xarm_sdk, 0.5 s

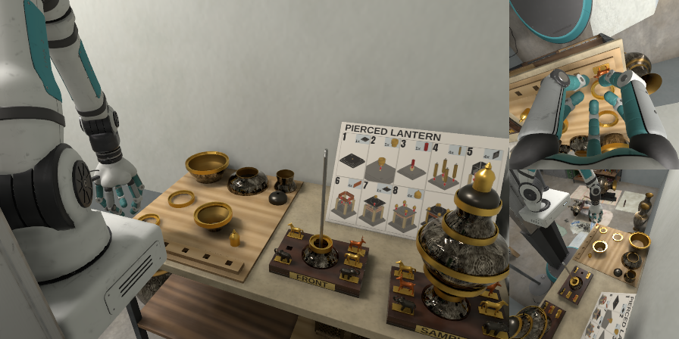R 380 211 117, 0 -1 -100, 96 28 0, 36, tips 0 -26 146, 25 -8 146, 15 21 146, -16 21 146, -25 -8 146. Base. Camera -187 -435 641, 80 36 -48, 38 -92 -5
arm.set_servo_cartesian([380.2, 211.1, 117.1, -179.9, 0.8, 106.0])
arm.set_gripper_position(194)
arm.move_thumb(0.0, -26.0, 146.4)
arm.move_index(24.7, -8.0, 146.2)
arm.move_middle(14.8, 21.2, 146.5)
arm.move_ring(-15.7, 20.9, 146.2)
arm.move_little(-24.9, -7.7, 146.5)
base.move(0.0, 0.0, 0.0)

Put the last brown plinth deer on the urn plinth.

arm.set_servo_cartesian([379.4, 217.2, 99.2, -179.8, 0.4, 107.4])
arm.move_index(24.7, -8.1, 146.1)
arm.move_middle(14.8, 21.4, 146.4)
arm.move_ring(-15.8, 21.0, 146.2)
arm.move_little(-25.0, -7.8, 146.4)
base.move(-0.1, 0.2, 0.0)
